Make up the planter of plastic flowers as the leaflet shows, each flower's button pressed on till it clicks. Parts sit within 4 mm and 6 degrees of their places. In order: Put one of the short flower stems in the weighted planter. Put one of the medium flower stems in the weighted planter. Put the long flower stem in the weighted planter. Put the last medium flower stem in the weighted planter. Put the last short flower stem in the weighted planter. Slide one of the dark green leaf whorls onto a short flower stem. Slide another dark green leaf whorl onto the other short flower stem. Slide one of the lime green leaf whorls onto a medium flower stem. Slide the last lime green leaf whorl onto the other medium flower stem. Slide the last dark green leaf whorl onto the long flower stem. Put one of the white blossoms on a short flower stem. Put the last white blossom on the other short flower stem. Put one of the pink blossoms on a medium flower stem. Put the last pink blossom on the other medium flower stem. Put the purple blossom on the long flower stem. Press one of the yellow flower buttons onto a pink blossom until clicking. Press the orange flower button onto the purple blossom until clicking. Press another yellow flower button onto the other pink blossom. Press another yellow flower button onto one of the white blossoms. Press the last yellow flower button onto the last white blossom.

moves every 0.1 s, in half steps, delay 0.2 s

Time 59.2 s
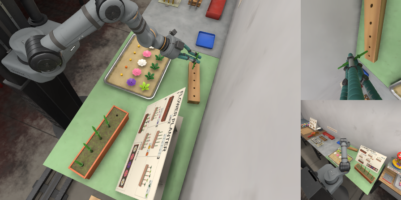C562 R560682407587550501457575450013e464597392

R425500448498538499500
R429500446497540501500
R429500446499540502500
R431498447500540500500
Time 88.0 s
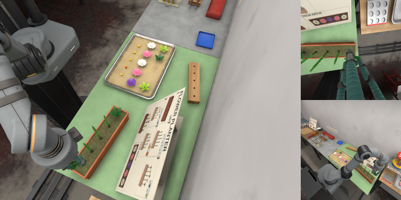C562 R435670281500600500522500403044e410566325

R493530505
R499536502
R500546500
R500554500
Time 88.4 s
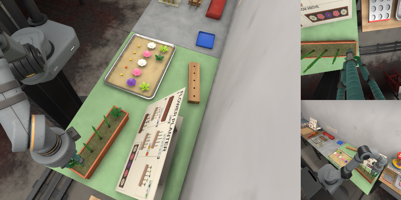C562 R433676282500600501522501402044e410567323

R500558500
R500554500
R500540500
R500524500
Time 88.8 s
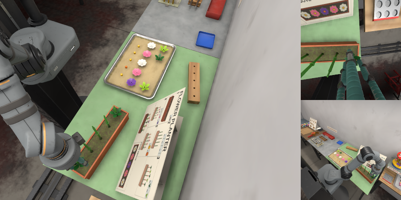C562 R433687282500600501522501403044e413570319

R500510500
R500502500
R500502500
hold
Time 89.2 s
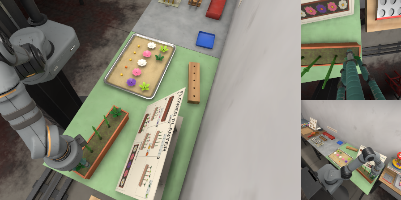C562 R433692282500600500522500403044e414573316

R500502500500500500516
hold
hold
hold
